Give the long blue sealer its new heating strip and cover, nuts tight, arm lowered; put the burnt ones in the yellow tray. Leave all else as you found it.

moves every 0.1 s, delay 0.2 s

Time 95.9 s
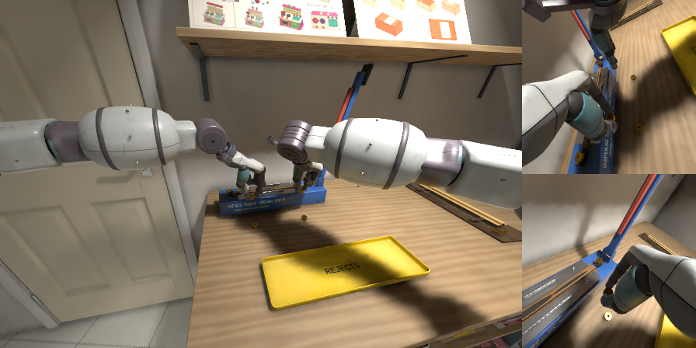C525 R539583387491598516581498559005t522541653i524576655m509556578e616532294 L492584376500600500419500441004t522459653i525424655m509445579e369522312 E514526

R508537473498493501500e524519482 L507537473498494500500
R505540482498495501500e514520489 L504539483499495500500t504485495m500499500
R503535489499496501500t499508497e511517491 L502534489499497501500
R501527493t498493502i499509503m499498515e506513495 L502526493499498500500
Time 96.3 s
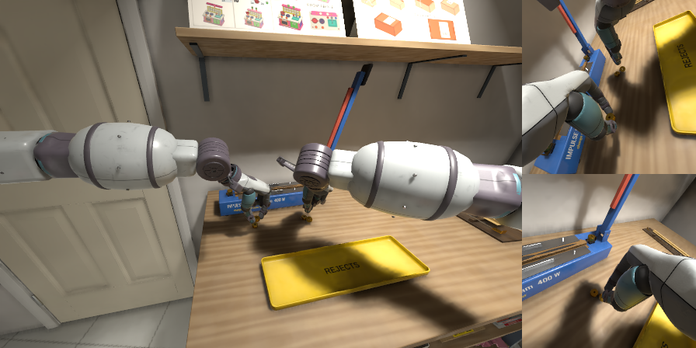C525 R543596374488598514574500567000t524551651i525566652m509556578e626539286 L495598363499600499425499433005t522459653i525424655m509445579e368525312 E514526

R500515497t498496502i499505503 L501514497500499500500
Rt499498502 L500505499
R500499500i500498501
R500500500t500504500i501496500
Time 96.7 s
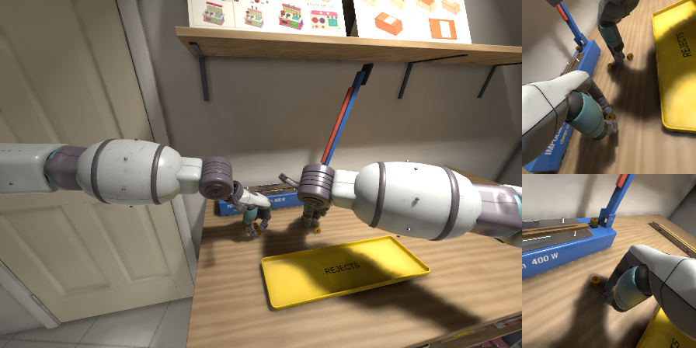C525 R543604372487598513573500568000t522546653i524572655m508554592e628542285 L496605362499600499427498432005t523459653i525424655m509444579e369528313 E514526

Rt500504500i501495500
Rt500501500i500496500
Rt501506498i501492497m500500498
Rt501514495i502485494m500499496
